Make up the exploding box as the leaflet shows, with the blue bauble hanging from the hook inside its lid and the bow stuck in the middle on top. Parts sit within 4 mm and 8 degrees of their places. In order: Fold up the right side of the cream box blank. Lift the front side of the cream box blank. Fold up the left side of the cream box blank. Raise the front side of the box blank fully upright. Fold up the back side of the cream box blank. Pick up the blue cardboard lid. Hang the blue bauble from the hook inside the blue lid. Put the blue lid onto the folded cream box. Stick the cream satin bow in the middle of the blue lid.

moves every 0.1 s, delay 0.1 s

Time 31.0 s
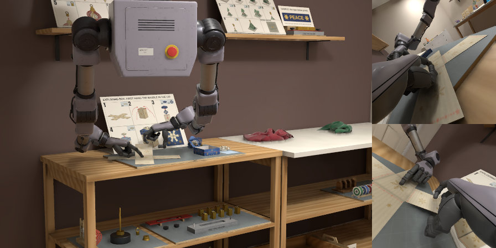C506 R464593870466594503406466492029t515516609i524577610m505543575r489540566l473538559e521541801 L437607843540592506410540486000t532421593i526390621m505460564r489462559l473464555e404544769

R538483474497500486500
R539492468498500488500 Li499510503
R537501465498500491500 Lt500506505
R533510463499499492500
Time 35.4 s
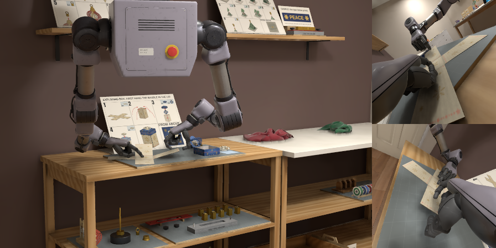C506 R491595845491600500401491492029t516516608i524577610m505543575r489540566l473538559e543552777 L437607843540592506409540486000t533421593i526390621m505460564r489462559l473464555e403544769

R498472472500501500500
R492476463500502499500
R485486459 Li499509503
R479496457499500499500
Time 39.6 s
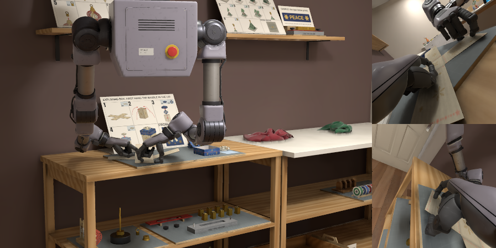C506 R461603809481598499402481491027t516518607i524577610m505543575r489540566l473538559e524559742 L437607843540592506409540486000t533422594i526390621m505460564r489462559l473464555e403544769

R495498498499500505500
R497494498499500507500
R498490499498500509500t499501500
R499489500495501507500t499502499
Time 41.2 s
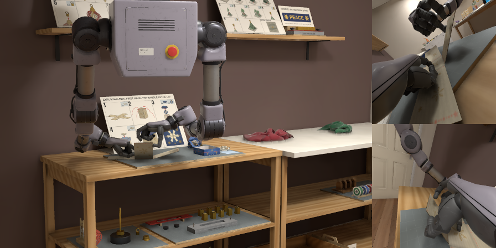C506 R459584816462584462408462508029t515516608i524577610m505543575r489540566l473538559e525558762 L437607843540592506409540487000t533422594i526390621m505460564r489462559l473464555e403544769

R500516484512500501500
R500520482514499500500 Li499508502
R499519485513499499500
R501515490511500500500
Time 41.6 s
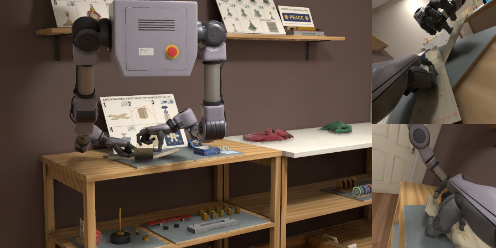C506 R459590812462589473408461503029t515516608i524577610m505543575r489540566l473538559e526559754 L437607843540592506410540486000t532421594i526390621m505460564r489462559l473464555e403544769

R504512493508500502500
R510508496508500502500t500503500
R516504498508500501500 Lt501505505i499509503
R512501498505500501500t500499501
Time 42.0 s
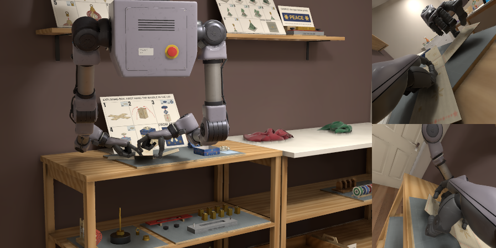C506 R461595810460591486409460497027t515518608i524577610m505543575r489540566l473538559e529559747 L437608843540592506409540486000t532421594i527389621m505460564r489462559l473464555e403544769

Rt500498501
R501500499t500497500
hold
hold
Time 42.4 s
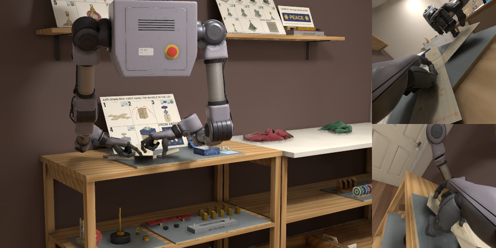C506 R464595810460591490409459495028t515517609i524577610m505543575r489540566l473538559e532558745 L437607843540592506409540486000t533421594i526390621m505460564r489462559l473464555e403544769

Lt501506505
hold
Li499509504
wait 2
R500503499502507502500 L501503498t500505506
R501505499503514503500 L500497499i500508503
R502505497503517504500 L494492499500500502500i500508502
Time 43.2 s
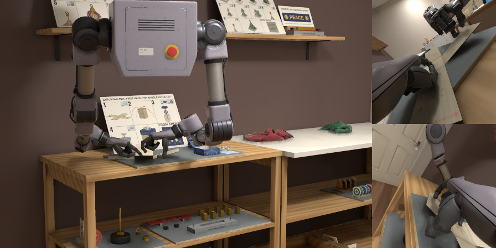C506 R464595810458591493409458498029t515516608i524577610m505543575r489540566l473538559e532558744 L437607844540592506409540487000t533423595i526391622m505460564r489462559l473464555e403544769

R501504500504517505500 L485491500t500501501i500504501
R499505500504517505500 L481498500t500497497i500502500
R500504500504515504500 L483507499t500496496i501494498
R501503499503510502500 L491510499i501493497
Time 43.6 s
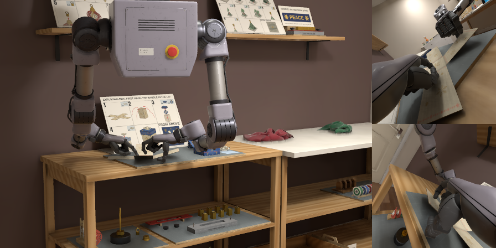C506 R464597810452588508414452518029t515516608i524577610m505543575r489540566l473538559e534557732 L432605843538592506409538487000t533426598i526397624m505460564r489462559l473464555e401544768

R499501500 L497510500t500498498
R492500500500501501500 L500509500i500498499
R485500499500500502500 L501510499
R482500498501500502500 L501509499i500501501
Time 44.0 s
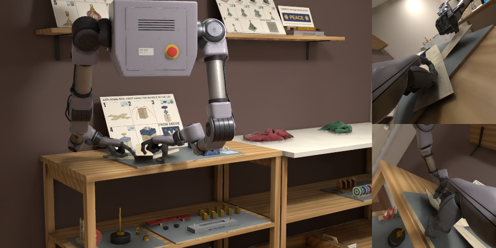C506 R463598810451586515418449525029t515516608i524577610m505543575r489540566l473538559e531556727 L429608843539592506409539487000t533420593i527388620m505460564r489462559l473464555e399542770

R484499499501500502500
R491499500 L503507499t499504505
R497500500 Lt499505506i499505502
Li499506503
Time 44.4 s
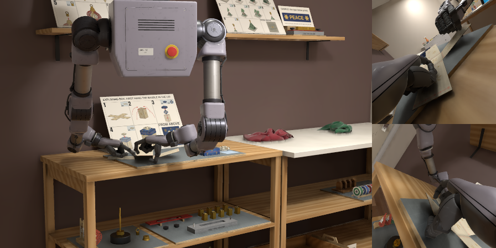C506 R456597810449585515419447524029t515516608i524577610m505543575r489540566l473538559e525556727 L428608843539592505409540487000t533418590i527385619m505460564r489462559l473464555e399541771

Lt499506507i499507503
Lt500507507i499508503
Lt500508508i499508503
Lt500508509
Lt500509509i499508503
Li499509503
R502499500 Lt500509509
Lt500509510i499509503
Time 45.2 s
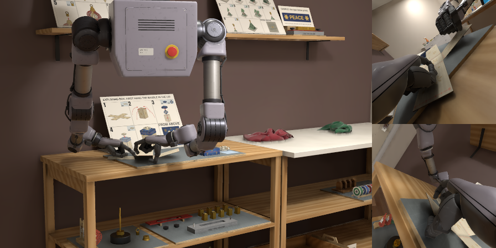C506 R456598810449585515419447524029t515516608i524577610m505543575r489540566l473538559e525556727 L429608843540592505409540487000t533420592i527388621m505460564r489462559l473464555e399541771

R501500499 Lt500510510
hold
Li499509503
R500492503501500501500 Lt499510510
R499476507501500504500
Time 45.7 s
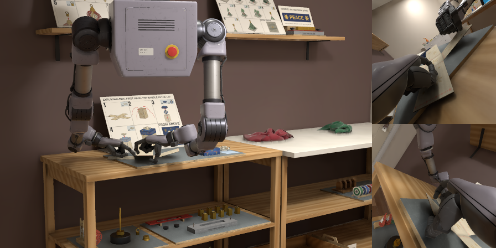C506 R456597810449585515419447524029t515516608i524577610m505543575r489540566l473538559e525556726 L429608843540592505409540487000t533421593i527389621m505460564r489462559l473464555e399541771

R498468512501500505500 Lt499511510i499509503
R499470515
R499475519 Li499509503
R499477522 Lt500511511
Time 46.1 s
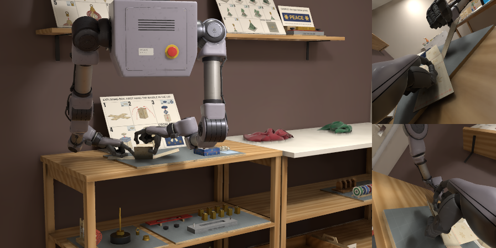C506 R455586815445582517422442524029t515516608i524577610m505543575r489540566l473538559e526557730 L429607843540592505409540487000t532421593i526389621m505460564r489462559l473464555e399541771

R499480525 Li499509503
R499484527
R499488530
R499492530
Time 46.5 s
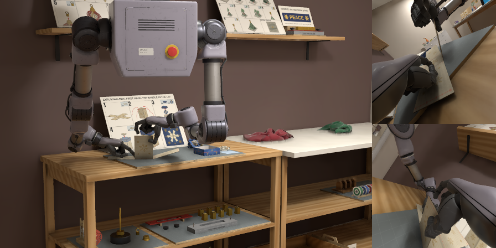C506 R454578825445582516422442524029t515516608i524577610m505543575r489540566l473538559e526558741 L429607843540592505409540487000t533422594i526390621m505460564r489462559l473464555e399541771

R499496531
R498500533
R498505531 Lt499511511
R499509528
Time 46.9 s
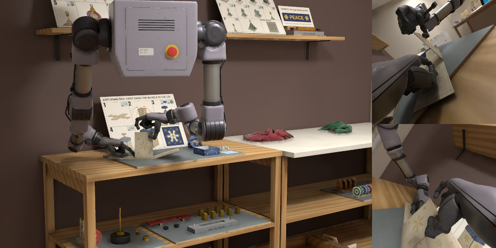C506 R454576839445582516422442524029t515516608i524577610m505543575r489540566l473538559e525558755 L429607843540592505409540487000t533422594i526390621m505460564r489462559l473464555e399541771

R499511524
R499512522
R499512517
R500513513 Lt499512510
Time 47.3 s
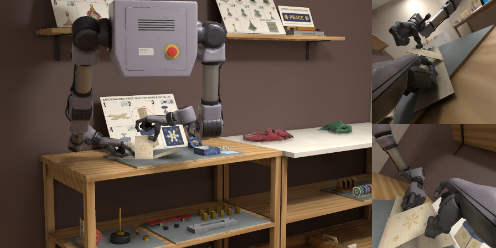C506 R453580851444582516422442524029t515516608i524577610m505543575r489540566l473538559e523557766 L429607843540592505409540487000t533422595i526390621m505460564r489462559l473464555e399542771

R500511510
R500508508
R500505504
Lt500511510
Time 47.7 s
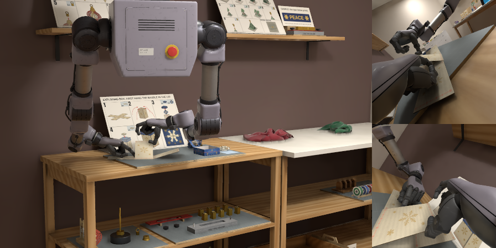C506 R453584856445582516422442524029t515516608i524577610m505543575r489540566l473538559e522556770 L429607843540592505409540487000t532422594i526390621m505460564r489462559l473464555e399542771

R501496494
R501487485
R502482477 Lt499510510
R502481472 Li499508502
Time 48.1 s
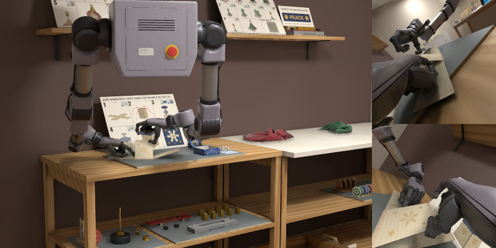C506 R453582853445582517422442524029t515516608i524577610m505543575r489540566l473538559e523557768 L429607843540592505409540487000t533422594i526390621m505460564r489462559l473464555e399541771

R502485469
R502490466 Lt499510509
R502495466
R502499468 Li499508503
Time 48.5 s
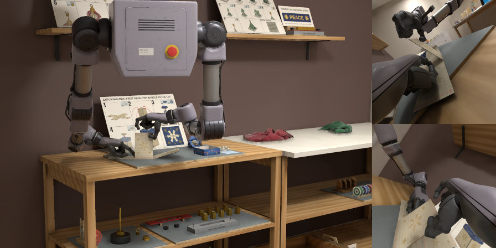C506 R454576840445582517422443524029t515516608i524577610m505543575r489540566l473538559e525558756 L429607843540592505409540487000t533422594i526390621m505460564r489462559l473464555e399541771

R501502473 Lt500509509
R501504477 Li499508503
R501506480 Li499508503
R502507483 Lt500509509
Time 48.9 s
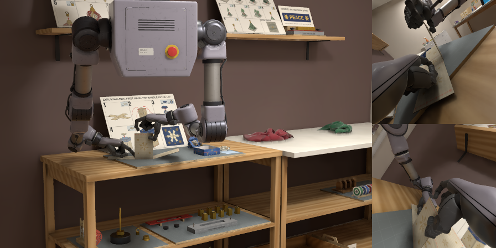C506 R454576828445582517422443524029t515516608i524577610m505543575r489540566l473538559e526559744 L429607843540592505409540487000t532422593i526390621m505460564r489462559l473464555e399541771

R512507486
R530505492 Lt500508508
R533504496
R518502498
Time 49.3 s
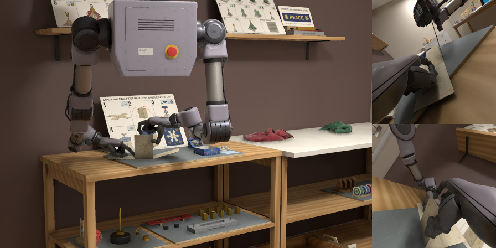C506 R460579823445582517422442524029t515516608i524577610m505543575r489540566l473538559e533558738 L429607843540592505409540487000t533422593i526390621m505460564r489462559l473464555e399541771

hold
hold
hold
Lt499508508
hold
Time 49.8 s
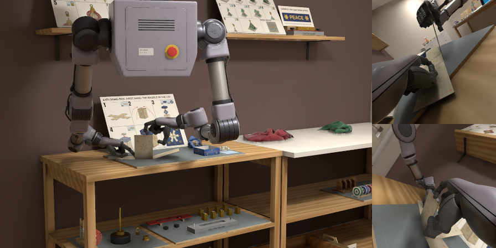C506 R465579822445582516422442524029t515516608i524577610m505543575r489540566l473538559e537557738 L429607843540592505409540487000t533422593i526390621m505460564r489462559l473464555e399541771

R499501499 Lt499507508i499508502
Lt500507507
hold
R501500500
R502498503500499500500
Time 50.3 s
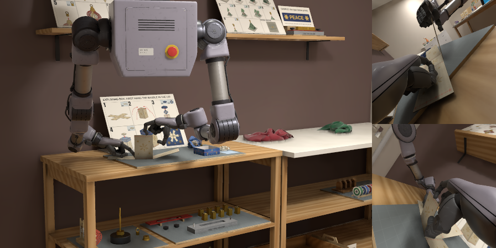C506 R464579822445582517422442524029t515516608i524577610m505543575r489540566l473538559e537557737 L429607843540592505409540487000t532421593i526390621m505460564r489462559l473464555e399541771

R510488516500496500500
R517478532500494499500 Li499509503
R516478546500493499500
R509486550500493499500
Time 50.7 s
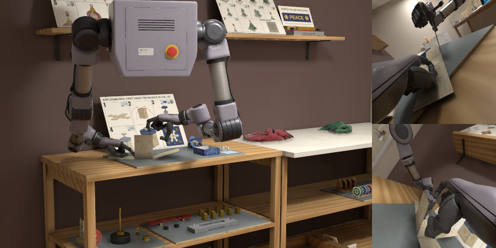C506 R468574829444582514420443520029t515516608i524577610m505543575r489540566l473538559e541557747 L429608843540592505409540487000t532421592i527389621m505460564r489462559l473464555e399541771

R502495552500494498500 Lt500507507
R498502554500496497500
R494510552500497497500 Li499509504
R492517550500498496500
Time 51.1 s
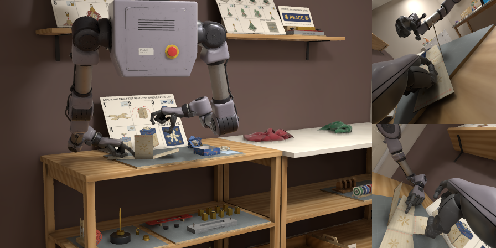C506 R470571851445583508418444512029t515516608i524577610m505543575r489540566l473538559e538554773 L429608843540592505409540487000t533421592i527389621m505460564r489462559l473464555e399541771

R489526542499500495500 Li499510504
R486535535499501495500 Li499509503
R485543526500502496500 Li499510503
R486547518501503498500 Lt499506507
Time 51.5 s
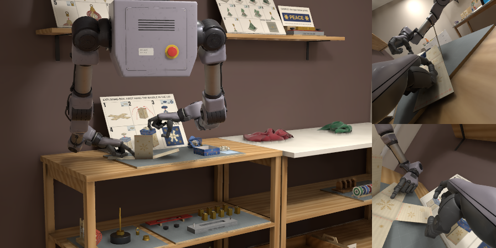C506 R465582871449586506415449512029t515516608i524577610m505543575r489540566l473538559e528546793 L429608843540591506409540487000t533421592i527389621m505460564r489462559l473464555e399541771

R489540508501503499500 Li499509503
R492526502501502500500
R490515499501502500500
R485504499501501501500
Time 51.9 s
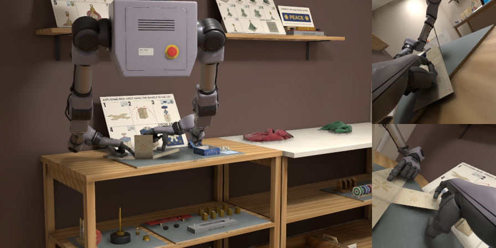C506 R460598876450586507415449514029t515516608i524577610m505543575r489540566l473538559e520541801 L429608843540591506409540487000t532421592i527389621m505460564r489462559l473464555e399541771

R481501497501500502500 Lt500506507
R481501497t501500500
R489501498500500501500
hold
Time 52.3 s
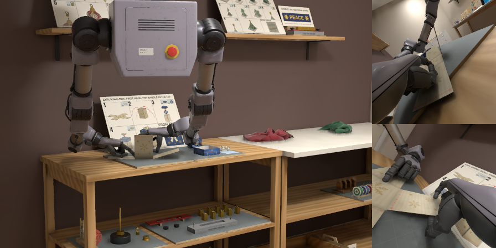C506 R453598876448585509416448514030t515516608i524577610m505543575r489540566l473538559e516540801 L429608843540591506410540487000t532421592i527389621m505460564r489462559l473464555e399541771

Li499509502
Rt501501501
Li499510502
Li499510503
R500499499500500501500t501501500 Li499511503
R499487499500499504500
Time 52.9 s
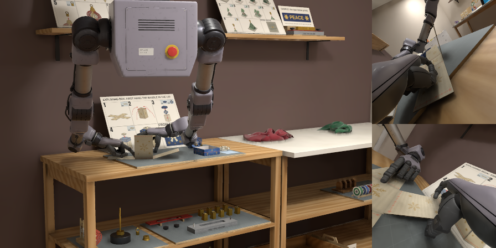C506 R452598875448585509416447513030t515516609i524577610m505543575r489540566l473538559e515540802 L429608843540592505409540487000t533421592i527389621m505460564r489462559l473464555e399541771

R499473499501497506500
R500466497501495504500 Li499512504
R501467493500495501500t499500500 Lt500507507
R501473486
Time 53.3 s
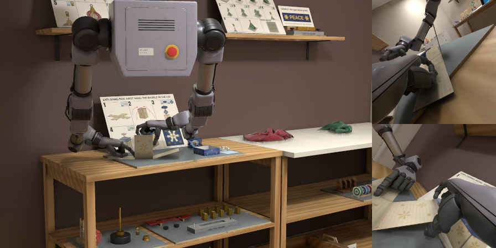C506 R451586875443582507418443509029t516516609i524577610m505543575r489540566l473538559e517541800 L429608843540592505409540487000t532421592i527389621m505460564r489462559l473464555e399541771

R502478478499501501500
R502483472499504501500 Li499511504
R502487470500506501500
R502490469500506501500
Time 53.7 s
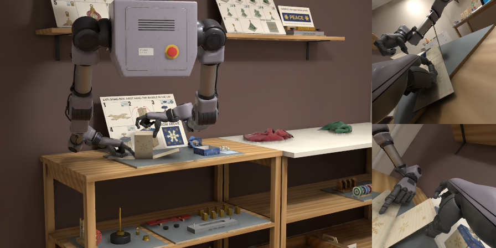C506 R452577865444582508419443511029t515516609i524577610m505543575r489540566l473538559e520548789 L429607844540592505409540487000t533421593i526390621m505460564r489462559l473464555e399541771

R503494467500506501500
R503499468500506500500
R502504467499505500500
R502508470499503501500
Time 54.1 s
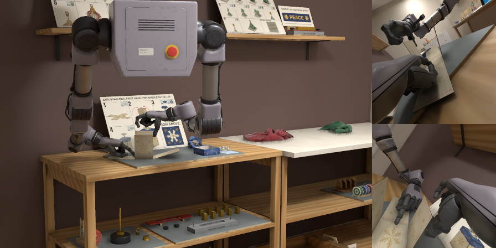C506 R453575852445582514420443519029t515516609i524577610m505543575r489540566l473538559e523556772 L429607843540591505409540487000t533421593i526390621m505460564r489462559l473464555e399541771

R502511472
R502513476 Li499512503
R501513479500500500500
R501513483
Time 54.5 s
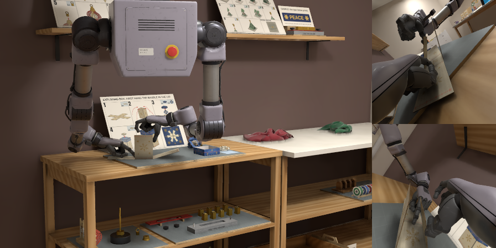C506 R453580841444582515421442520029t515516609i524577610m505543575r489540566l473538559e525558759 L429607844540591505409540487000t533421593i526390621m505460564r489462559l473464555e399541771

R501513486
R501510491 Lt500506507
R501507494 Li499511504
R500504496
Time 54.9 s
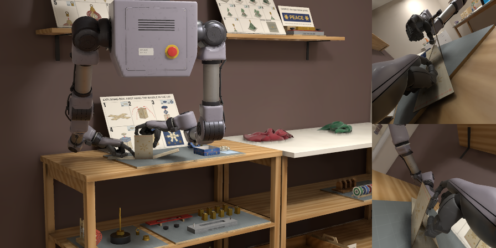C506 R454584836444582515421442521029t515516609i524577610m505543575r489540566l473538559e525559753 L429607844540592505409540487000t533421593i526390621m505460564r489462559l473464555e399541771

R500500500
R500491509
R500483518
R499481525
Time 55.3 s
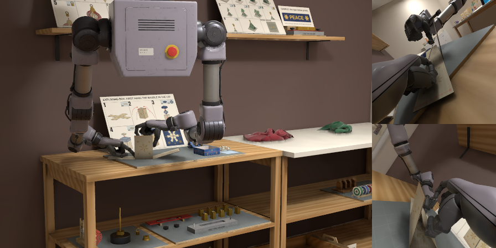C506 R453582838444582515421442520029t515516609i524577610m505543575r489540566l473538559e525559754 L429607844540591506409540487000t533421593i526390621m505460564r489462559l473464555e399541771

R499483529
R499487531500498500500
R499491532500496500500
R498496531500495500500
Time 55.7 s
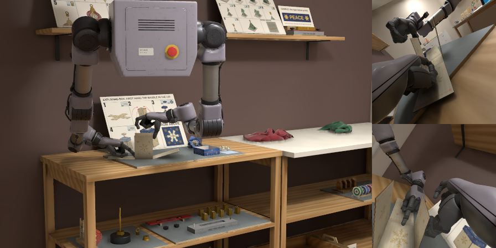C506 R453576851444582513421442519029t515516609i524577610m505543575r489540566l473538559e524557766 L429607844540591506409540487000t533421593i526390621m505460564r489462559l473464555e399541771

R498501527500495500500 Li499511503
R499504523500496500500 Lt499506506
R499505520500496499500
R499506516501497499500 Li499511503
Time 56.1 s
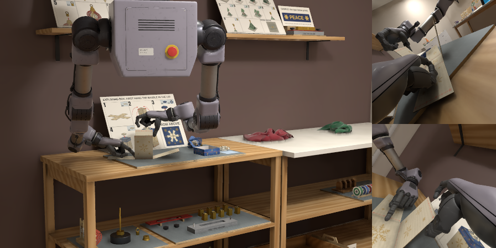C506 R452576862443582509420442513029t515516609i524577610m505543575r489540566l473538559e522552782 L429607844540591506409540487000t532421593i526390621m505460564r489462559l473464555e399541771

R503506515501497500500
R519506512500498500500
R534505509
R527503504 Li499512503
